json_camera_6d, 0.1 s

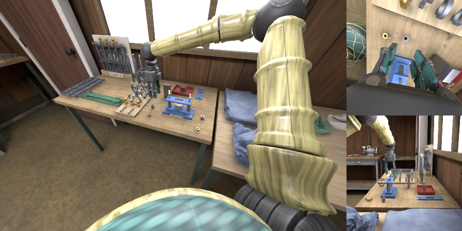R -117 -143 726, 1 74 67, 32 -63 70, 44. Base. Head -21 42. Camera 514, 0 -74 -67
{"arm": {"position": [-0.117, -0.143, 0.726], "rotation": [-0.946, -0.213, 0.244, 0.324, -0.635, 0.702], "gripper": 0.044}, "base": [0.000, 0.000, 0.000], "head": [-0.375, 0.739]}

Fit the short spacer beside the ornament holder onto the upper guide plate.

{"arm": {"position": [-0.142, -0.121, 0.755], "rotation": [-0.946, -0.220, 0.240, 0.325, -0.636, 0.700], "gripper": 0.044}, "base": [0.000, 0.000, 0.000], "head": [-0.374, 0.739]}
